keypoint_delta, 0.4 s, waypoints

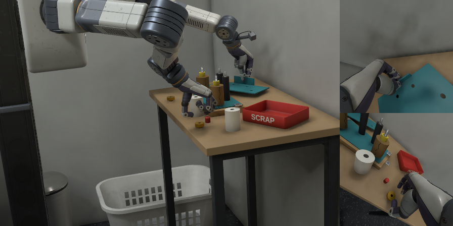R 54 506 1669, 0 100 0, 97 0 25, 22, tips 17 21 106, 17 72 107, 6 44 74, -10 40 66, -22 39 60. L 250 499 2123, -9 99 -10, -65 -14 -74, 0, tips 17 -39 124, 24 -51 125, 6 -51 124, -10 -42 56, -22 -42 51. Base. Camera 540, -2 28 96, 100 8 0

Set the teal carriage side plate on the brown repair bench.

R499500500488500496514500503t501489513i500514514m499506523r500500500l501500499 L499499500501501501501501501t509447457i491531480m497526481r500499500l501500500 B500500500
